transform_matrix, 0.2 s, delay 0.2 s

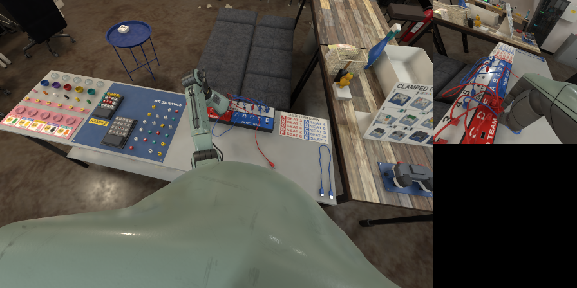R 673 135 119, 28 12 -95, -13 -98 -16, 1, tips 19 41 148, 21 69 150, 8 54 76, -13 51 67. Base. Camera 93 15 847, 45 10 -88, 23 -97 0
matrix: 0.951 -0.134 0.278 0.673 -0.172 -0.978 0.119 0.135 0.256 -0.161 -0.953 0.119; gripper: 0.001; thumb: 0.019 0.041 0.148; index: 0.021 0.069 0.150; middle: 0.008 0.054 0.076; ring: -0.013 0.051 0.067
base: 0.000 0.000 0.000

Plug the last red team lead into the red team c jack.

matrix: 0.941 -0.134 0.311 0.680 -0.189 -0.970 0.154 0.169 0.281 -0.203 -0.938 0.112; gripper: 0.000; thumb: 0.020 0.050 0.146; index: 0.023 0.061 0.148; middle: 0.008 0.054 0.075
